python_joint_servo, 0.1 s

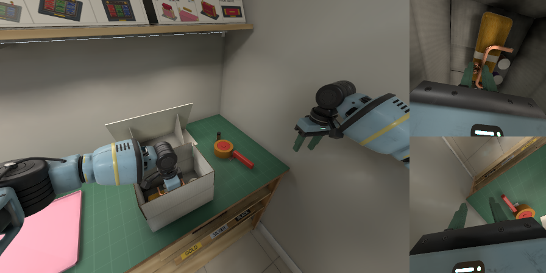R joints 85 53 -58 83 76 -104 21, 530 -400 245, 3 0 -100, -8 100 0, 50. L joints 90 24 -98 87 78 -76 0, 485 104 66, 0 -1 -100, 90 43 -1, 20. Torso joints 491. Base. Camera 134 -5 627, 78 -4 -62, -6 -100 0
right.servo_j([1.490, 0.922, -1.009, 1.456, 1.319, -1.812, 0.367])
right.gripper.move(0.050)
left.servo_j([1.572, 0.424, -1.703, 1.512, 1.364, -1.322, -0.002])
left.gripper.move(0.020)
torso.move(0.491)
base.move(0.000, 0.000, 0.000)

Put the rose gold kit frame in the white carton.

right.servo_j([1.495, 0.898, -1.013, 1.428, 1.307, -1.810, 0.378])
left.servo_j([1.571, 0.423, -1.703, 1.509, 1.364, -1.320, -0.004])
left.gripper.move(0.034)
